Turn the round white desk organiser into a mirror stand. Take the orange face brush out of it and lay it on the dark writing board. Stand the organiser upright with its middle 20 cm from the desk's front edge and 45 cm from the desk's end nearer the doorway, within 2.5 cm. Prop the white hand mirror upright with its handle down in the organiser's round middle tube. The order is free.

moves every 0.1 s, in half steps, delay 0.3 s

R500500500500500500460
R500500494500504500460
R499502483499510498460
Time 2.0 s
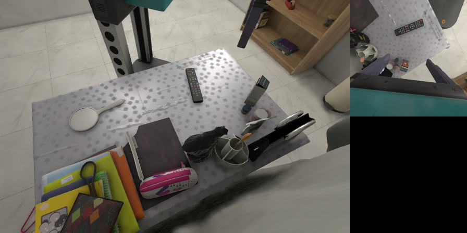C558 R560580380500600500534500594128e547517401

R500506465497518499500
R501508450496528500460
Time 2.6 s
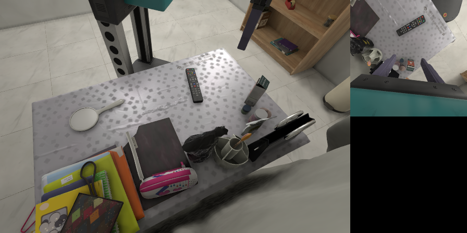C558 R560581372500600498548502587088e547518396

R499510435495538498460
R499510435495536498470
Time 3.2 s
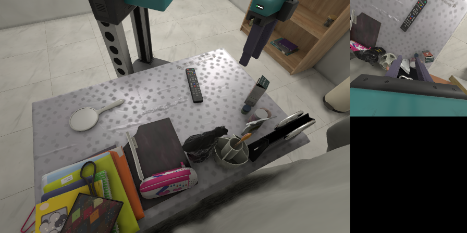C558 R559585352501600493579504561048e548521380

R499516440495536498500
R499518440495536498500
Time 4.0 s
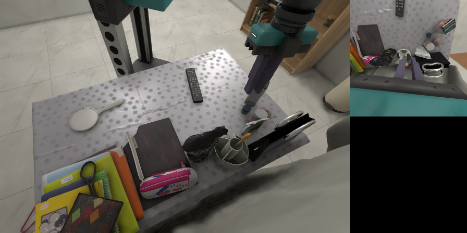C558 R559591327499599486599503512018e549526360

R497566473495534498500
R496584476495532498500
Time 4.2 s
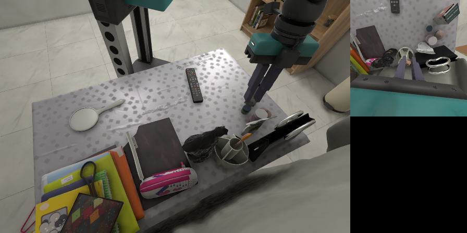C558 R558595322497599485600502499018e550529356

R494592476495524498500
R496590480497512499500
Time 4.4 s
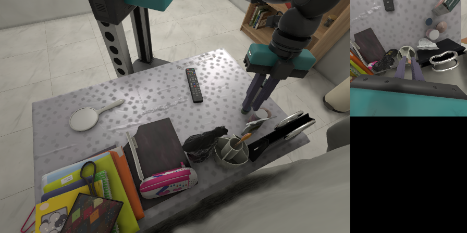C558 R558601319496599483599502486018e551534354

R496570486
R499544492
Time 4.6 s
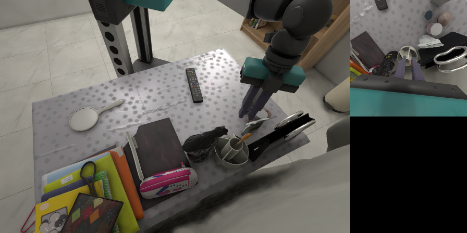C558 R558610316495598482597500475018e551541352

R498522496
R499510498
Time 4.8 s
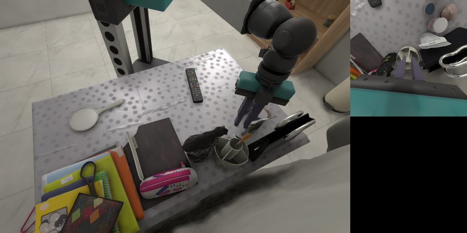C558 R557619314494598482596500472018e551550350

hold
R502500499
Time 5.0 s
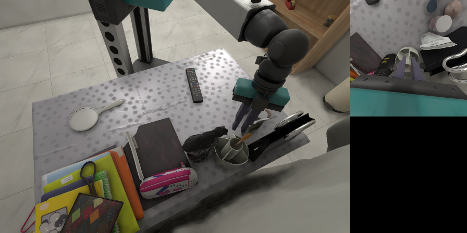C558 R557623314494598482596500472018e551554349

hold
hold
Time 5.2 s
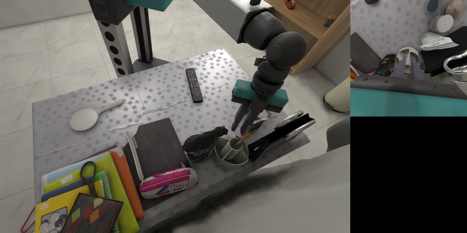C558 R557624313495598482596500472018e551556349

R500502500
R499508498
R500516496500502500500
R502528490500504500500
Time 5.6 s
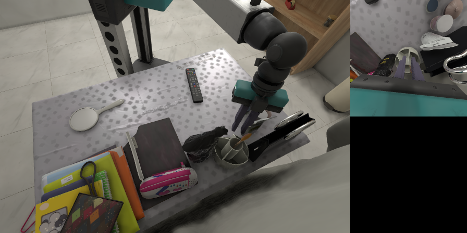C558 R557624313495598482596500472018e551556349

R503536488500504500500
R502540488500504500500
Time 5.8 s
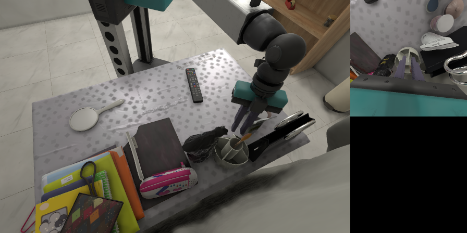C558 R557625313495598482596500472018e551556349

R499540492
R498532494
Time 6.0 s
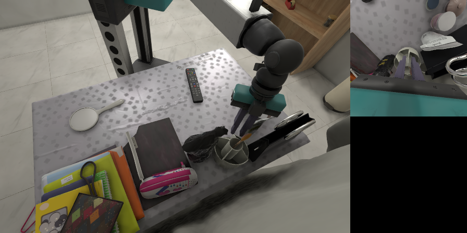C558 R557628312494598482595500470018e551559348

R498522496
R499512498
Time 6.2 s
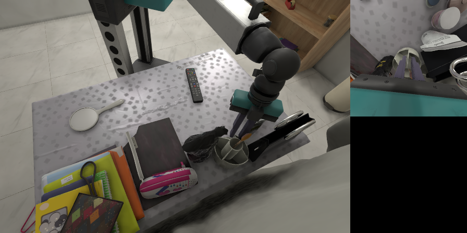C558 R557632311494598482595500469018e552562347

hold
hold
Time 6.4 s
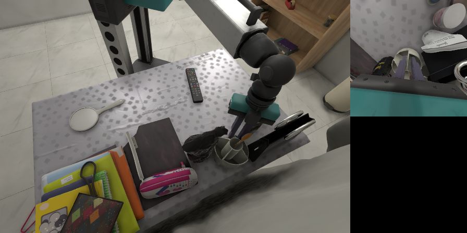C558 R557635310494598482595500469018e551566346

R500498500500500500482
hold
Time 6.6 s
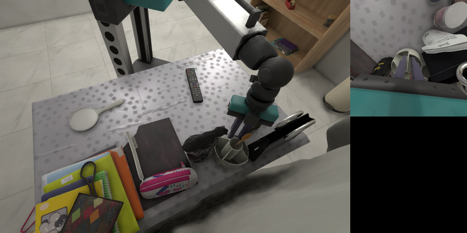C558 R557637310494598482595500469018e551567346

hold
hold
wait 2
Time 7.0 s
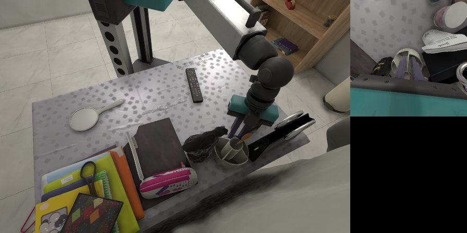C558 R557636310494598482595500469018e551567346

R500498500
R500492500
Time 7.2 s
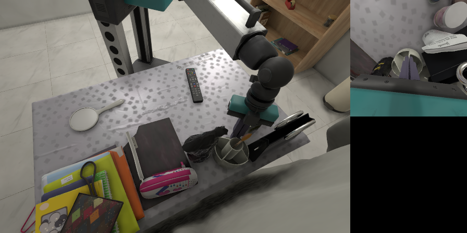C558 R557636310494598482595500469002e551567346

R500488500
R500486500
R500488500
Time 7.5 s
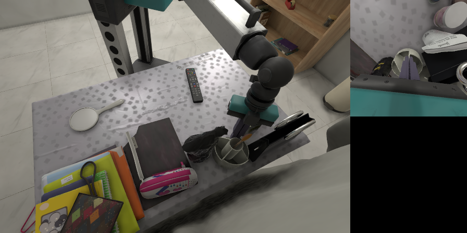C558 R557636310494598482595500469001e551567346

R500490500
hold
